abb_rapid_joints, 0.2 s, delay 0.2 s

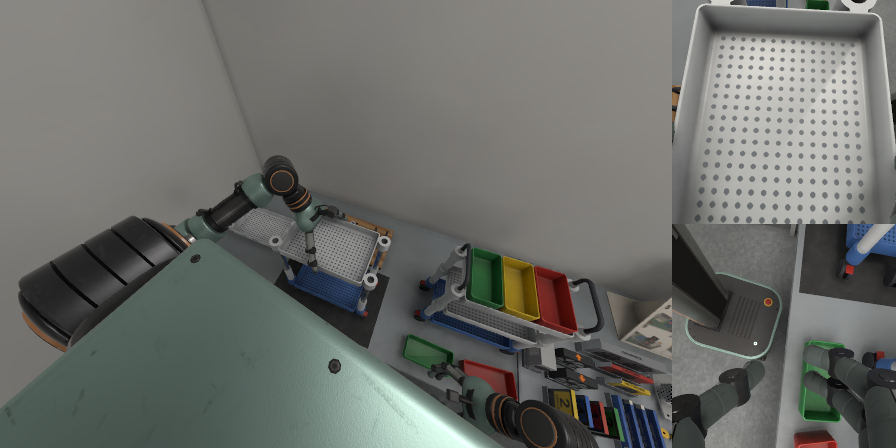R joints -34 14 135 36 -95 -7, 231 -168 215, -1 42 -91, 94 32 14, 30, tips 0 -24 145, 12 23 146, -12 23 147. L joints -6 44 130 71 -93 44, 367 225 339, 8 -47 -88, -99 -16 0, 126, tips 0 88 137, 12 -86 139, -12 -88 137. Torso joints 879. Base. Head 33 55. Camera 113 41 878, 48 31 -82, 55 -84 0
T_ROB_R: MoveAbsJ [-34.2,14.3,135.3,36.4,-95.3,-6.7], vmax, fine, tool0;
T_ROB_R: g_MoveTo 29.6;
T_ROB_R: Set_thumb [0.0,-23.8,145.1];
T_ROB_R: Set_index [11.5,23.0,146.4];
T_ROB_R: Set_middle [-11.5,22.7,146.8];
T_ROB_L: MoveAbsJ [-6.3,44.4,130.5,70.6,-93.1,43.7], vmax, fine, tool0;
T_ROB_L: g_MoveTo 126.1;
T_ROB_L: Set_thumb [0.0,87.7,137.4];
T_ROB_L: Set_index [11.5,-85.9,138.9];
T_ROB_L: Set_middle [-11.5,-87.8,137.4];
Set_torso [878.8];
Set_base [0.0,0.0,0.0];
Set_head [33.0,55.0];

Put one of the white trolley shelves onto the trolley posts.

T_ROB_R: MoveAbsJ [-34.3,14.4,135.3,36.5,-95.2,-6.7], vmax, fine, tool0;
T_ROB_R: g_MoveTo 29.7;
T_ROB_R: Set_thumb [0.0,-23.9,145.1];
T_ROB_R: Set_index [11.5,23.7,146.2];
T_ROB_R: Set_middle [-11.5,22.9,146.0];
T_ROB_L: MoveAbsJ [-6.5,44.9,130.2,70.9,-92.5,43.4], vmax, fine, tool0;
T_ROB_L: Set_thumb [0.0,62.3,147.6];
T_ROB_L: Set_index [11.5,-69.6,145.9];
T_ROB_L: Set_middle [-11.5,-63.1,148.0];
Set_base [0.0,-0.1,0.0];
